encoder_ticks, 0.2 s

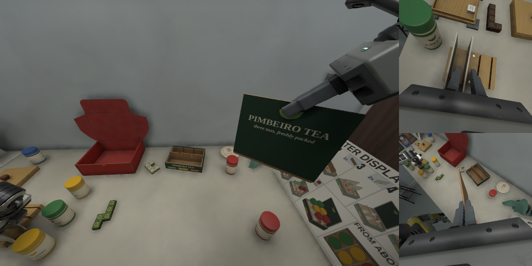R joints 68 63 -13 128 -71 100 16, 337 -212 1256, 43 50 -75, 76 -65 0, 2. L joints 25 66 -40 77 -148 75 99, 406 616 848, 6 60 -80, 100 -9 0, 22. Torso joints 468. Base. Camera 128 -11 1359, 82 -11 -56, -13 -99 0
2821,2767,1902,3509,1240,3188,2233,2,2328,2794,1595,2923,367,2903,3170,22,468,0,0,2048

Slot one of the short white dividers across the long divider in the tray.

2822,2767,1902,3509,1240,3188,2233,0,2328,2795,1595,2924,367,2903,3170,0,468,0,0,2048
